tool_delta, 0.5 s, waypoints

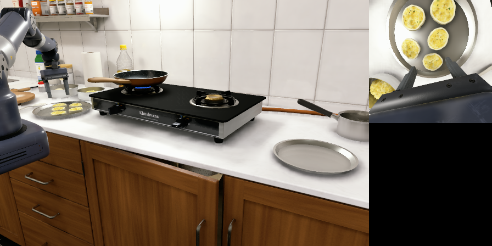R -611 310 1353, 10 99 -10, -67 -1 -74, 76. Base. Camera 1242, 0 33 95, 100 1 0

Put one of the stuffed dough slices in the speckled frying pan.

R492503532 B500500500
